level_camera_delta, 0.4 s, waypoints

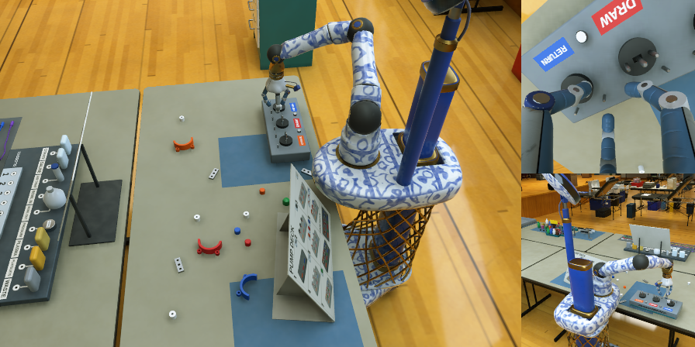R 49 1252 1581, 1 100 1, -81 1 -59, 48, tips 0 -32 147, 28 16 147, -28 16 147. Base. Camera 2166, -1 73 69, 100 1 0

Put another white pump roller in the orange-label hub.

R445511363500500500501t500500500i500500500m500500500 B500500500
